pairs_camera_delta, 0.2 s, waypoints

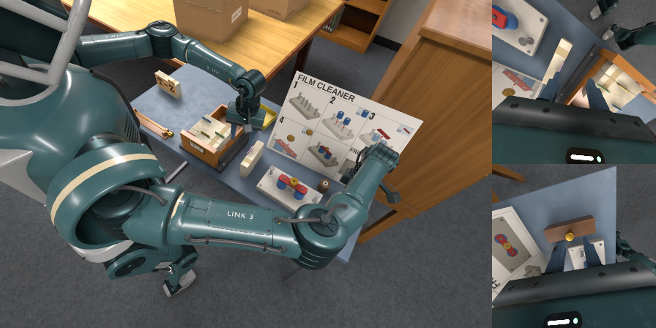R 301 105 746, -8 57 82, -57 65 -51, 33. L -13 -87 797, -12 56 82, -97 -25 3, 48. Base. Camera 771, 7 -55 -83

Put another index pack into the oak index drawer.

R: position x=+0 y=+0 z=+0 | L: position x=+15 y=+25 z=-2 rotation rx=-0.5 ry=+9.8 rz=+10.0 | base forward=+0 left=+0 turn_left=+0.0
